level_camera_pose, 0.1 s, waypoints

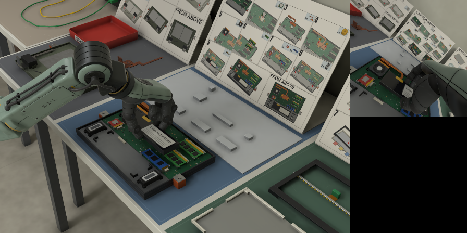R -79 728 977, 3 100 1, 79 -3 61, 40, tips 19 27 148, 31 86 150, 8 86 150, -14 51 68. Base. Camera 790, -2 58 81, 100 3 0
R480682494503600501579497561040t500500500i500500500m500500500r500500500 B500500500

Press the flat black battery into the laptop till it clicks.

R466684488501600501580498561026t502524494i499486497m499487496
